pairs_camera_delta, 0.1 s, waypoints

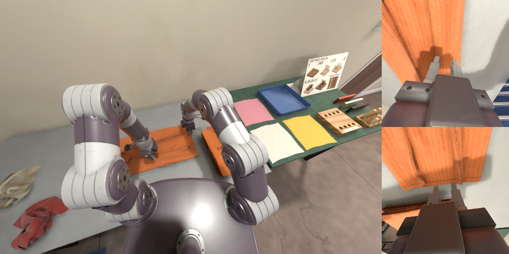R -12 30 827, 1 58 81, -31 -77 56, 30. L -218 161 725, 0 57 82, 2 82 -57, 30. Base. Head 0 54. Camera 1568, 0 -58 -81

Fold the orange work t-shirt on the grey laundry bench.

R: position x=-11 y=-3 z=+2 rotation rx=+0.1 ry=+0.0 rz=+0.3 | L: position x=+0 y=+0 z=+0 rotation rx=+0.2 ry=+0.6 rz=-0.1 | base forward=-2 left=-4 turn_left=-0.5
